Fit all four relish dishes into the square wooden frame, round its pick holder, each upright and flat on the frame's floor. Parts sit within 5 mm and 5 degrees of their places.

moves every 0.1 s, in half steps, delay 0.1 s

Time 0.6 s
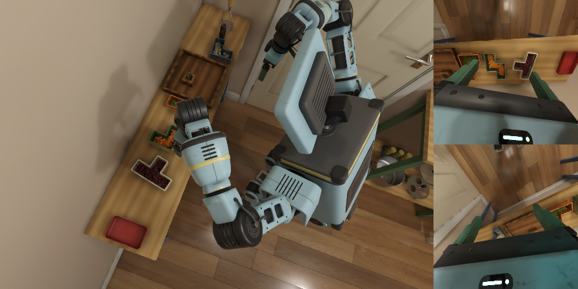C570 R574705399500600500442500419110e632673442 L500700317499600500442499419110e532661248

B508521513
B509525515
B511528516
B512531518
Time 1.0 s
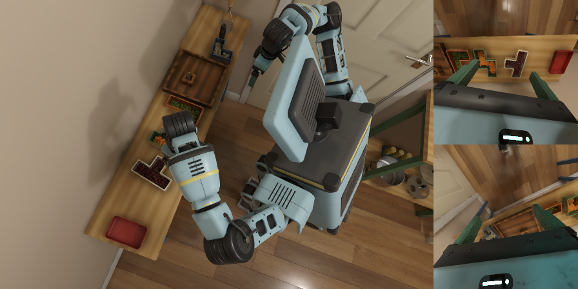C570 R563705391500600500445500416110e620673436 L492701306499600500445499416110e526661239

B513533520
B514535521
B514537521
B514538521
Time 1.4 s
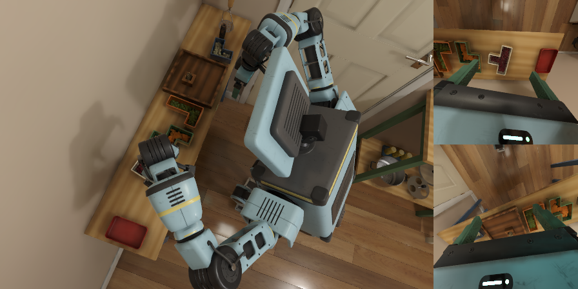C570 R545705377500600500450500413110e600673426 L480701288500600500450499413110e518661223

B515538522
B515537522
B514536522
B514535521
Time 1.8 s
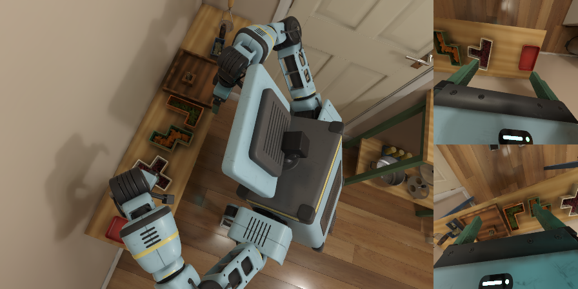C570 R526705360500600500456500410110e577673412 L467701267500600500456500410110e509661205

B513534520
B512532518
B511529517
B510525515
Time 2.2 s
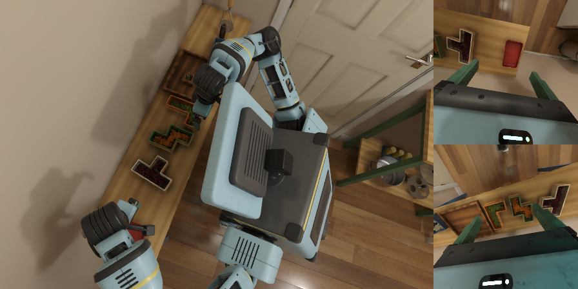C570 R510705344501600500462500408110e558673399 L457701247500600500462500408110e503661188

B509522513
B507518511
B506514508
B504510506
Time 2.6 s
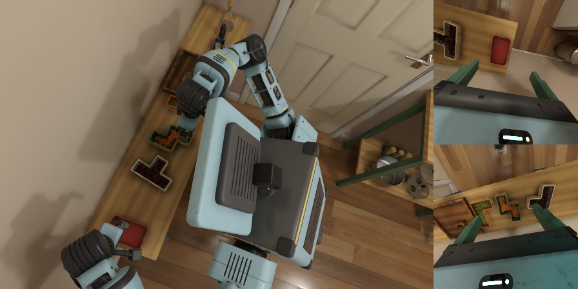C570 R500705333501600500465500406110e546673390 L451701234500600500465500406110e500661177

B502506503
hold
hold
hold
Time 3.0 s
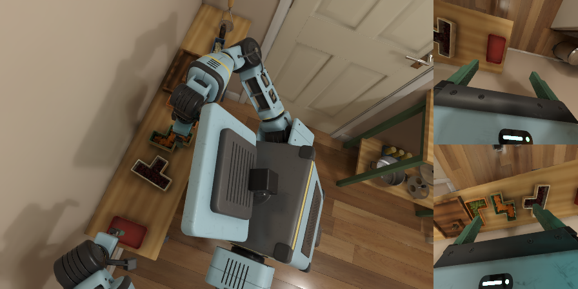C570 R498705329501600500466500406110e542673387 L449701230500600500466500406110e498661173

hold
hold
hold
hold
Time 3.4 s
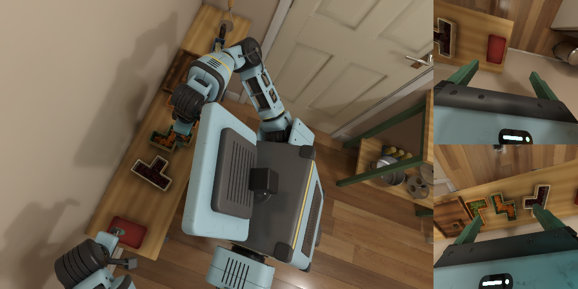C570 R498705329500600500466500406110e543673387 L449701230500600500466500406110e499661173

R493518519500500500460
R486538542500500500460
R477558566500500500460
R471572583500500500460
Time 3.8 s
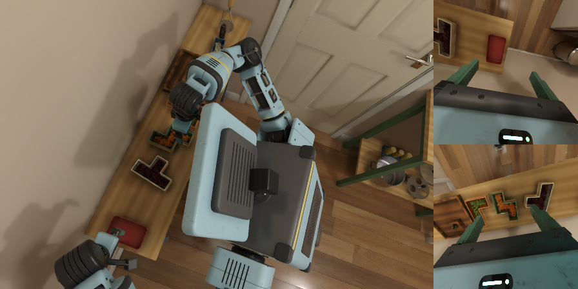C570 R496709334500600500466500406094e543677390 L449701230500600500466500406110e499661173

R468580589500502500460e524554545
R468582591500502502461e526550539
R468582591e527550537
R468582591e518548528
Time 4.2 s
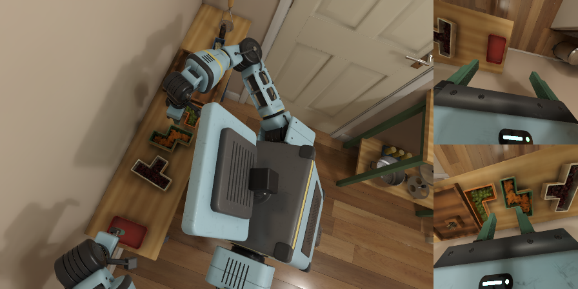C570 R489726353500600500466500406036e548688399 L449701230500600500466500406110e498661173

R470578587e515544522
R472570578e515538518
R478554562
R486538542
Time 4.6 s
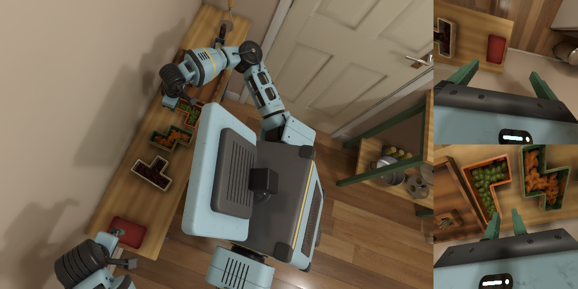C570 R483743372500600500466500406026e551698405 L449701230500600500466500406110e499661173

R493520521
hold
hold
hold
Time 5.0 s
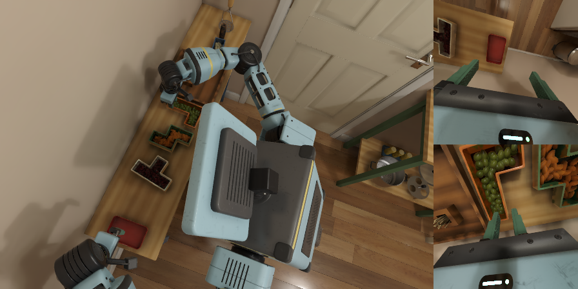C570 R481748377500600500466500406026e552701406 L449701230500600500466500406110e499661173

hold
R500518500
R502536502500502500500
R505546503
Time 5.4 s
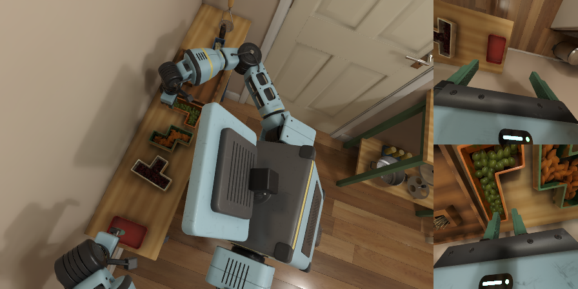C570 R481751377500600500466500406026e552701406 L449701230500600500466500406110e498661173

R503546504
R500538500
R500528500
R500516500
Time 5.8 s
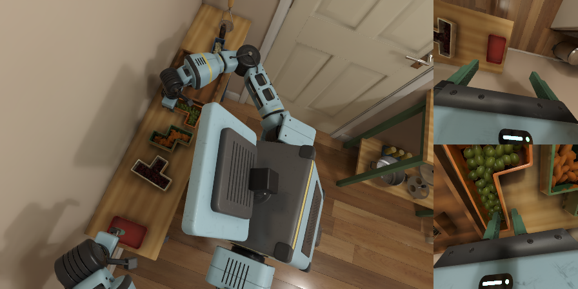C570 R481760378500600500465500406026e552706407 L449701230500600500466500406110e498661173

hold
hold
R500498500500500500474
hold
R500500500
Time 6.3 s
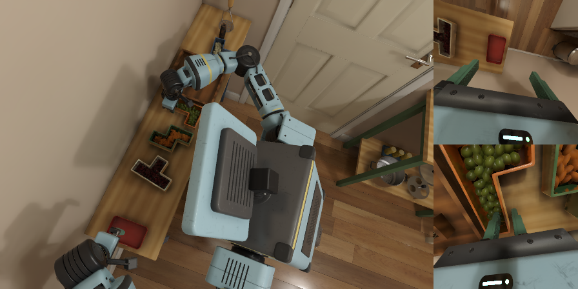C570 R481761378500600500465500406019e552707407 L449701230500600500466500406110e499661173

hold
hold
hold
R500474500
R502448502500504500500e504474497
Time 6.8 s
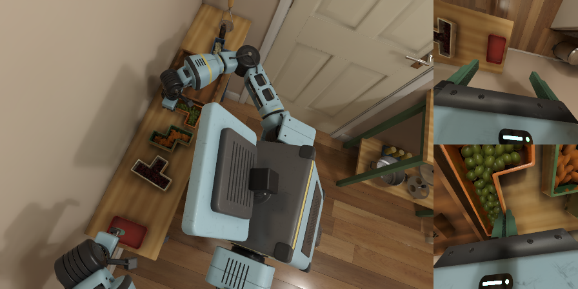C570 R481761378500600500465500406004e552706407 L449701230500600500466500406110e498661173

R507434505500522500500e506468497
R510438511500544498500e510472499
R512450514498558498500e514480502
R515464518500564498500e514482502
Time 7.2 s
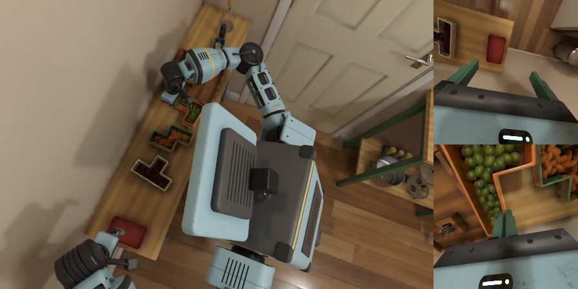C570 R482749379499600500449500414004e554701407 L449701230500600500466500406110e498661173

R515474520500566498500
R517478520500566498500
R517482520500566498500
R517486522498566498500
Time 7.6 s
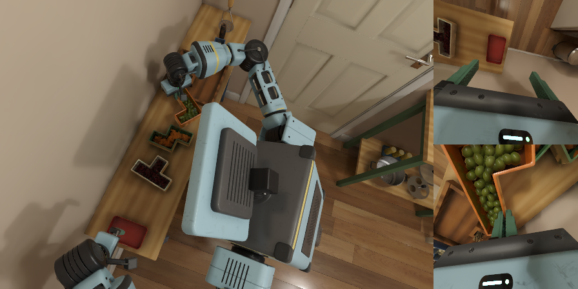C570 R486743383500600500414500449004e558699408 L449701230500600500466500406110e498661173

R519490522498566498500
R519492522498566498500e525494507
R517494520500566498500
R517494520500566500500
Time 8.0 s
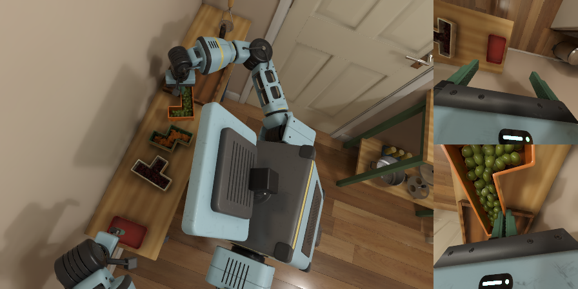C570 R489741388500600500400500497004e562698409 L449701230500600500466500406110e498661173

R517496520498566500500
R519496522498566500500
R517498522498566500500
R517498522498566500500e523498505
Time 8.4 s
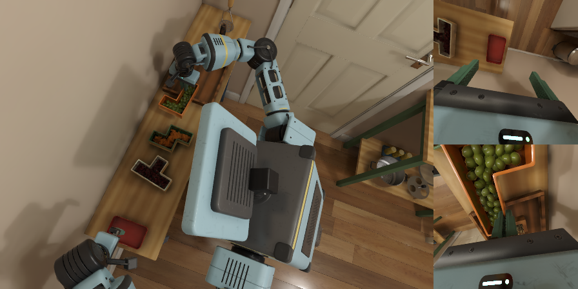C570 R493741393500600501412500547004e567698411 L449701230500600500466500406110e498661173

R519500520498566500500e525496505
R519500520498566500500
R517500522498566500500
R517502524498566502500
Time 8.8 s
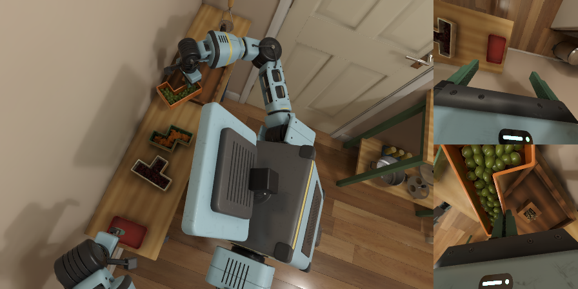C570 R497741398501600500446500584004e571698412 L449701230500600500466500406110e499661173

R519506524498566502500
R519508524498566502500
R519514524498564500500e521502503
R517520520500560500500
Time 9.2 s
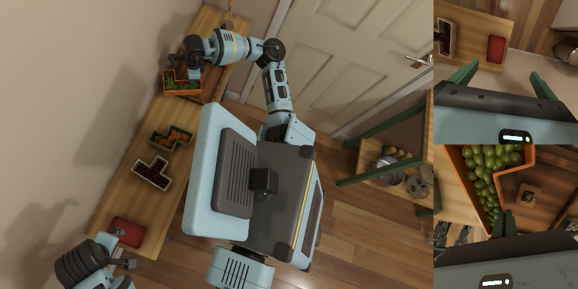C570 R501743403500600500494500600004e576701413 L449701230500600500466500406110e498661173

R510520513500548502500
R505518505500534502500
R502510502500518502500
hold
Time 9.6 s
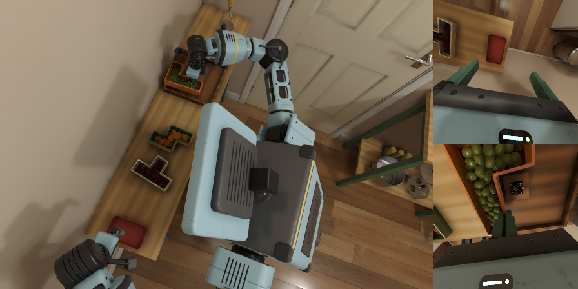C570 R504748406501600500531500595004e579702414 L449701230500600500466500406110e498661173

hold
R498496500500500502500
R500498500
R504502499
R506506499
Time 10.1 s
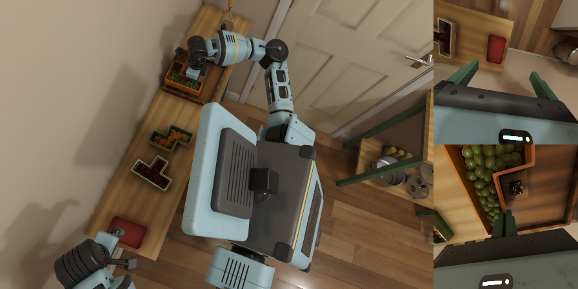C570 R504748406500600500533500594004e580702414 L449701230500600500466500406110e499661173

R504510499
R500516500
R500518500
R500516500
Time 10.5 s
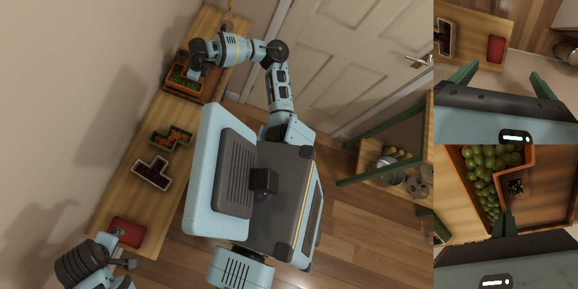C570 R505751406500600500533500594004e581703414 L449701230500600500466500406110e499661173

R500516500
R500516500498500502500
R500516500
R500514500
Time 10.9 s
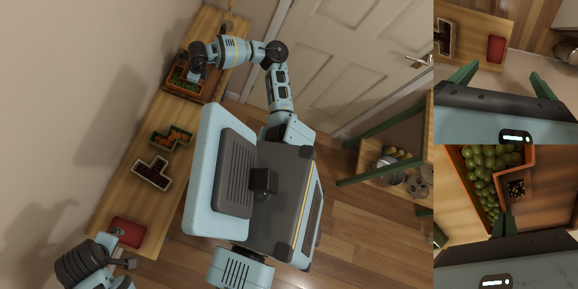C570 R505755406500600500533500594004e581705414 L449701230500600500466500406110e499661173

R500512500
R500508500
hold
hold
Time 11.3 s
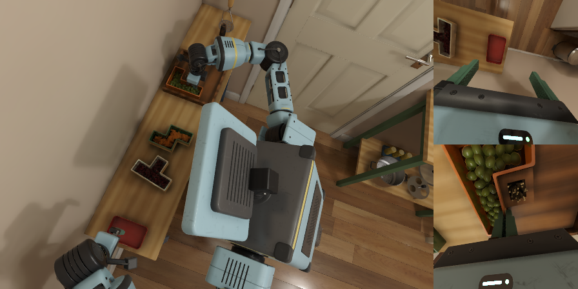C570 R505759406500600499533500594004e581706415 L449701230500600500466499406110e499661173

hold
R498500500500500500522
hold
hold
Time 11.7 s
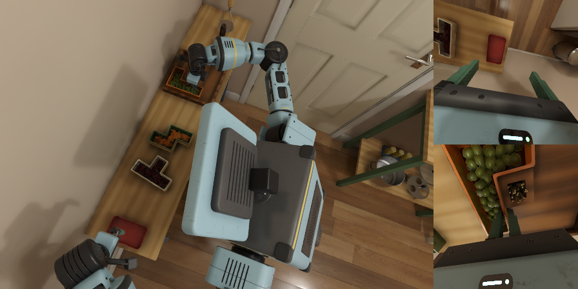C570 R504759406501600499533500594019e581706415 L449701230500600500466500406110e498661173

hold
hold
hold
R500476498
R499452492
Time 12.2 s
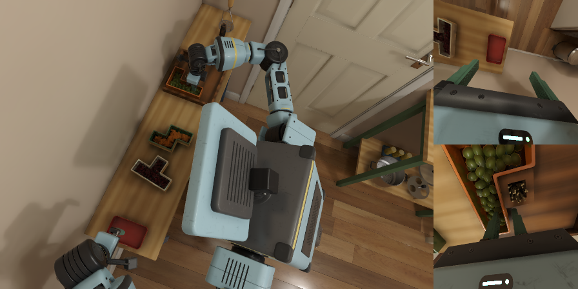C570 R505758406500600499533500594026e581706415 L449701230500600500466500406110e499661173

R484448460500502500500
R469460422e458468490
R458476399502504500500e441462484
R455488391500506500500
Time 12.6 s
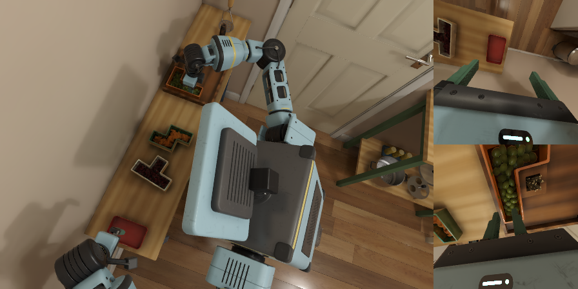C570 R500748395500600500534500594026e576701413 L449701230500600500466499406110e499661173

R456498387
R456502387500504500500
R454502387500506500500e418474463
R454502389498508500500e417474455
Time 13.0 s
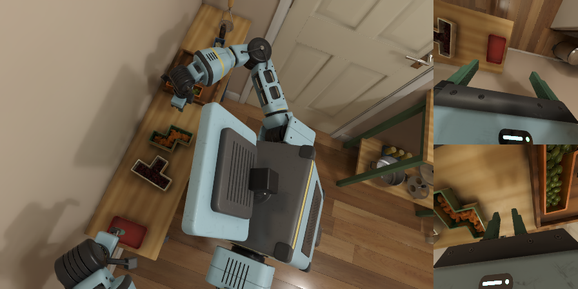C570 R490748370500600501538499592026e560696408 L449701230500600500466499406110e498661173

R454500389498506500500e418476449
R454502389500506500500
R454500389500506502500
R456500387498506500500
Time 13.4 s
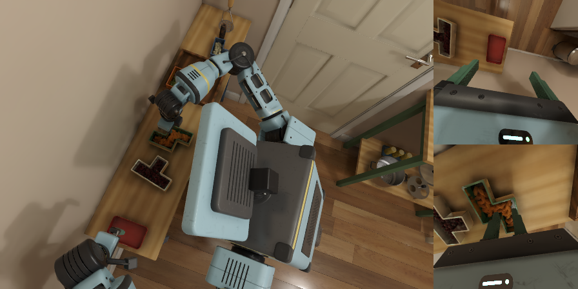C570 R480748346500600501543499590026e541690396 L449701230500600500466499406110e499661173

R456502387498506500500
R454502389500506500500
R454500389500506502500e435492408
R454502389500506502500e442496405
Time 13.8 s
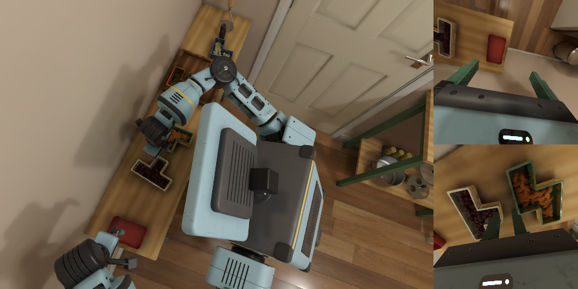C570 R470748321500600501547499588026e525689379 L449701230500600499466499406110e498661173

R457502397e451500406
R463502408498504500500
R470500427
R479500450
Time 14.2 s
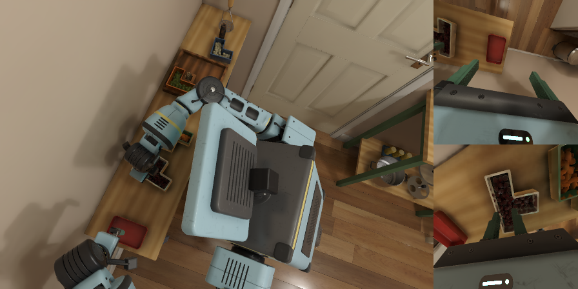C570 R462748299500600500550500587026e514689358 L449701230500600500466499406110e498661173

R489500475
R497500492
hold
hold
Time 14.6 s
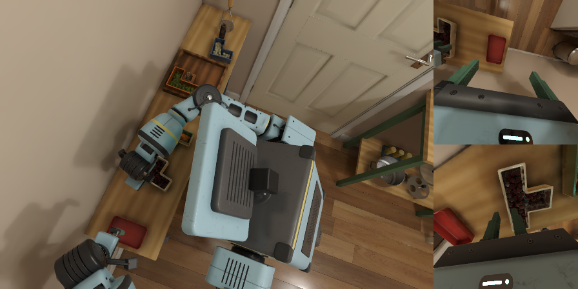C570 R460748294500600500550500586026e511690351 L449701230500600500466499406110e498661173

R502518502
R505536503
R503544506
R501544504
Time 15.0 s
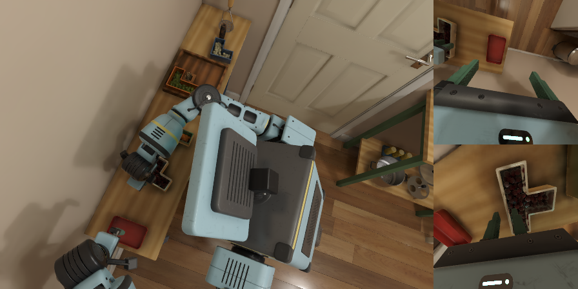C570 R460753295500600500550500587026e511692352 L449701230500600500466500406110e499661173

R502538502
R500526500
R500512500
hold
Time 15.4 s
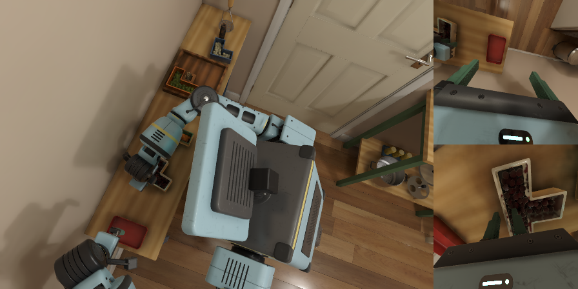C570 R460760295500600500550500587026e510696353 L449701230500600500466500406110e499661173

R500502502
hold
R500500500
hold
R500500500500500500474
R500500500
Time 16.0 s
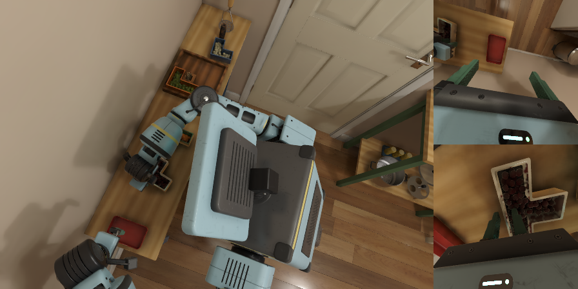C570 R460761295500600500550500587026e510696353 L449701230500600500466500406110e498661173

hold
hold
hold
hold
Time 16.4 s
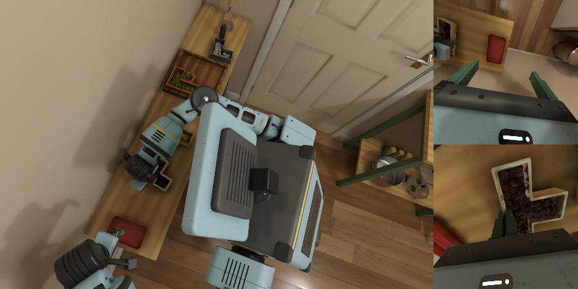C570 R460761295500600500550500586004e510696353 L449701230500600500466500406110e498661173

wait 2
R500472502
R505444505
R524424525500490500500
R546422544502480500500
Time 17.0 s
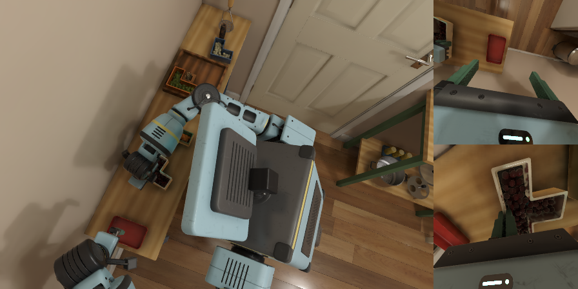C570 R461753296500600500549501587004e511693354 L449701230500600500466500406110e498661173

R563438562502472500500
R573464573502466498500e552476586
R577482578500462498500e559488593
R580492580500460500500e563498590
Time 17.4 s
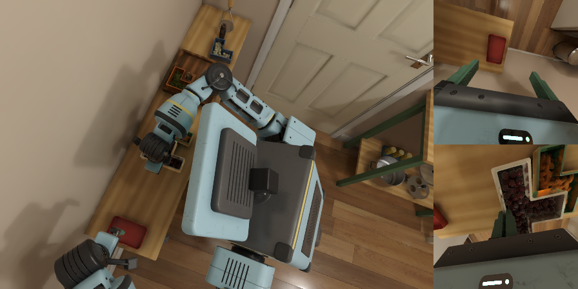C570 R475742310500600500529500596004e520686369 L449701230500600500466500406110e499661173

R578496580502458500500e566506586
R576498580502456498500e570512581
R572498583502454498500e573516575
R568498585502452500500e579524572
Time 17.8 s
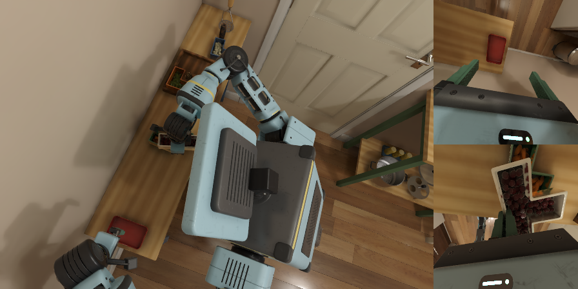C570 R492742328500600499497501600004e534687389 L449701230500600500466500406110e499661173

R565498588502452500500e586524567
R561498591502452500500e591526560
R557498591502452500500e594530554
R553498594502452500500e595534545
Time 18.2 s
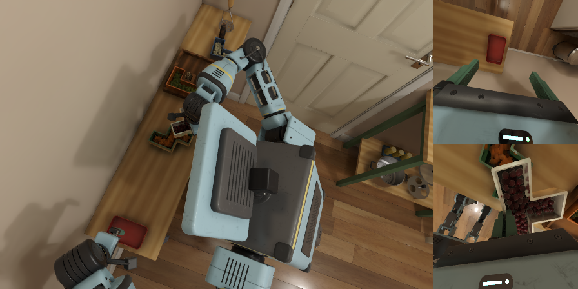C570 R506742347499600500461500592004e553693404 L449701230500600500466500406110e498661173

R548498596502452500500e596534537
R544498599502454500500e595536529
R540498601502456500500e590534520
R538498602502456500500e585532513
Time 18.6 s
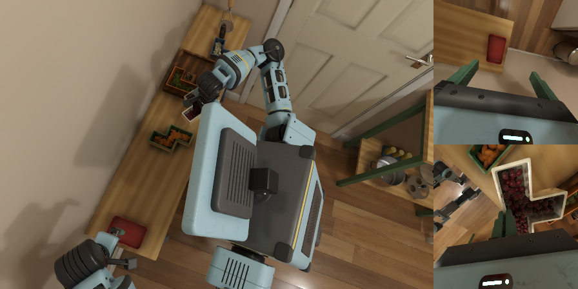C570 R516742368500600499431500572004e574701413 L449701230500600500466500406110e498661173

R537498604502458500500e580530507
R535500604502462500500e575530504
R534502602502464500500e566526499
R533506596502468500500
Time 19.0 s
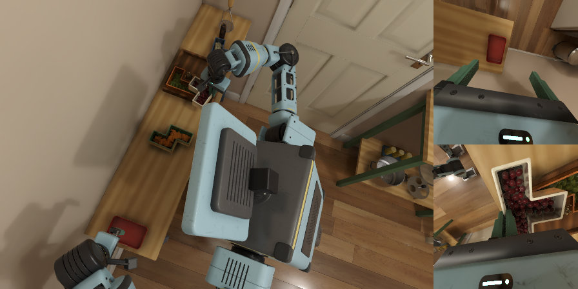C570 R524742391500600499412500548004e592708415 L449701230500600500466500406110e499661173

R525512575502476500500
R515516550500486502500
R508510525500492502500
R501502508
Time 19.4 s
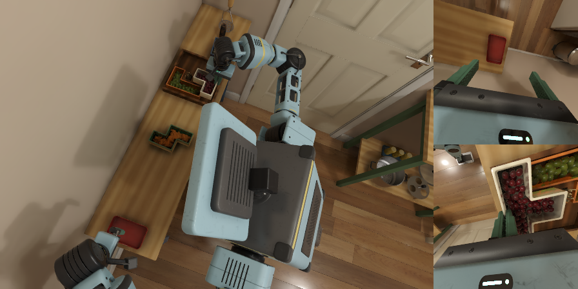C570 R529746406500600499406500534004e602712414 L449701230500600500466500406110e499661173

R498498500502500500500
hold
hold
R500502500
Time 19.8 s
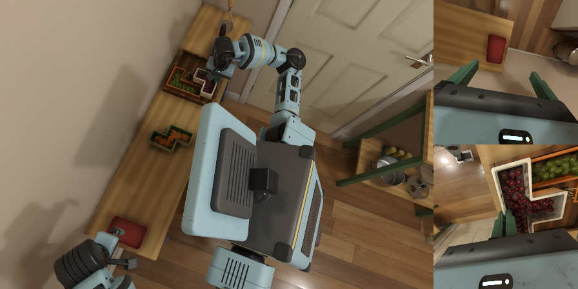C570 R529746406501600500406501533004e602712414 L449701230500600500466500406110e499661173

R500508500
R500514500
R500516498
R500518498
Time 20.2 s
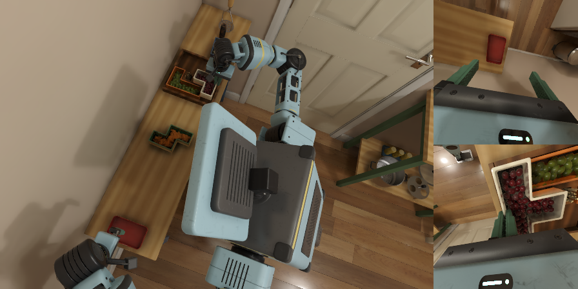C570 R529749406501600500406501533004e603713414 L449701230500600500466499406110e499661173

R500520500
R500522500
R500522500
R500522500
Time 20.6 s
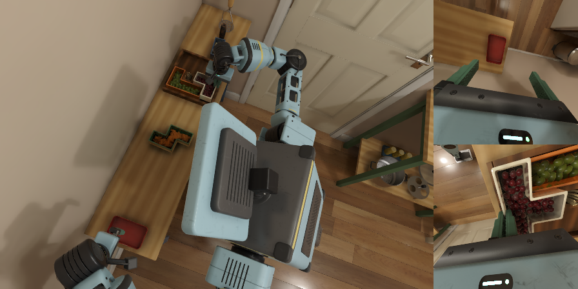C570 R529754406501600500406501533004e604714414 L449701230500600500466499406110e499661173

R500520500
R498516500
R500510500
hold
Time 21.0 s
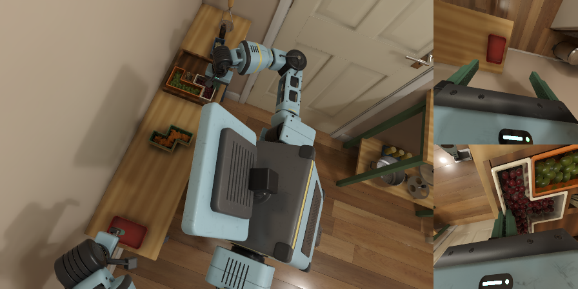C570 R529758406501600500406501533004e604715414 L449701230500600500466499406110e499661173

R500498498
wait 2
R500498500
R500500500
hold
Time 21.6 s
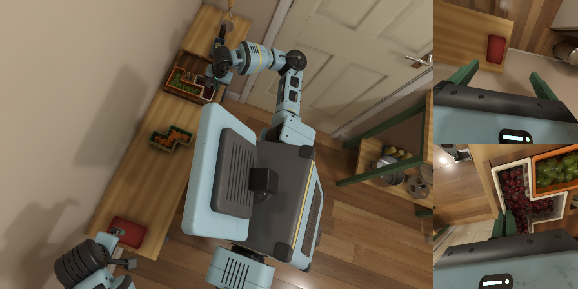C570 R529759406501600500406501533004e604715414 L449701230500600500466500406110e498661173

R500500500
hold
hold
R500504500500500500522
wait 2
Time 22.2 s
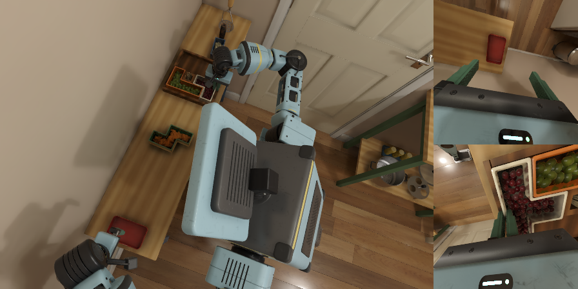C570 R529759406500600499406501533013e604715414 L449701230500600500466500406110e498661173

hold
hold
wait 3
R500474500
R495450495500504500500
